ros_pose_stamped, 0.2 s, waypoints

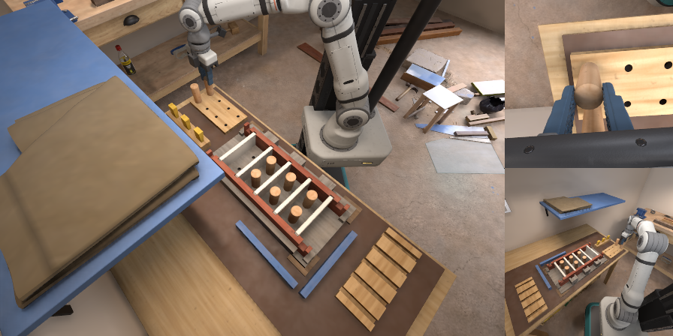R -42 -543 99, 0 -1 -100, 73 68 -1, 28. Base. Camera 671 -382 683, -49 0 -87, 2 100 -1
pose: {position: {x: -0.0424, y: -0.5429, z: 0.0995}, orientation: {x: -0.400, y: -0.916, z: 0.004, w: 0.001}}
gripper: {position: 0.0282}
base: {forward: 0.0000, left: 0.0000, turn_left: 0.000}

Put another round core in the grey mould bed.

pose: {position: {x: -0.0406, y: -0.5418, z: 0.1123}, orientation: {x: -0.400, y: -0.916, z: 0.005, w: 0.001}}
gripper: {position: 0.0011}
base: {forward: -0.0002, left: -0.0001, turn_left: 0.000}
